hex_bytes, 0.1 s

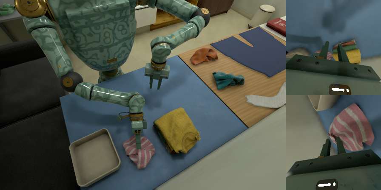R -7 680 173, 9 57 -82, -7 82 57, 20. L 73 573 442, -3 98 -20, 99 0 -16, 29. Base. Camera 746, 2 83 56, 100 -2 0

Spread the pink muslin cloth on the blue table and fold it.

7FD80183E800800800D17800800800800800800BD0800800800
